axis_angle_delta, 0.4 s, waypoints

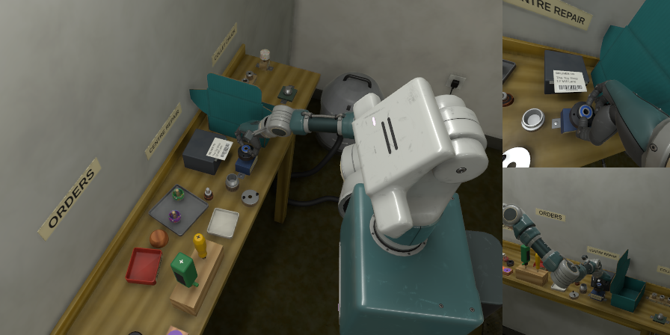R 349 -563 84, 13 15 -98, 70 -71 -1, 14, tips 18 26 107, 18 65 109, 6 45 63, -10 43 56, -22 41 52. Base. Camera 221 311 1185, 8 -59 -81, -99 -12 0

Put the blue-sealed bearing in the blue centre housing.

position: -0.1 0.1 -0.6; gripper: 0.0; thumb: 0.0 1.7 -0.8; index: 0.2 -1.7 -0.9; middle: 0.0 0.1 -0.2; ring: -0.1 0.1 -0.2; little: 0.0 0.1 -0.2
base: 0.0 0.0 0.0
